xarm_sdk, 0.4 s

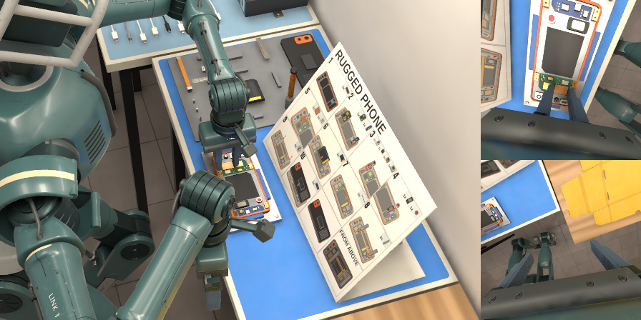R 300 -328 253, 0 0 -100, 0 -100 0, 110. L 384 54 32, 0 0 -100, -99 -15 0, 26. Base. Camera 233 -949 1360, 11 60 -79, 99 -14 2
right.set_servo_cartesian([300.0, -328.1, 253.3, -180.0, 0.0, 0.0])
right.set_gripper_position(850)
left.set_servo_cartesian([383.9, 53.7, 32.1, -180.0, 0.0, -81.2])
left.set_gripper_position(205)
base.move(0.0, 0.0, 0.0)

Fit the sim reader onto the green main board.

right.set_servo_cartesian([300.2, -328.1, 253.3, -180.0, 0.0, 0.0])
left.set_servo_cartesian([381.3, 109.7, 47.9, -179.9, -0.1, -81.2])
left.set_gripper_position(182)
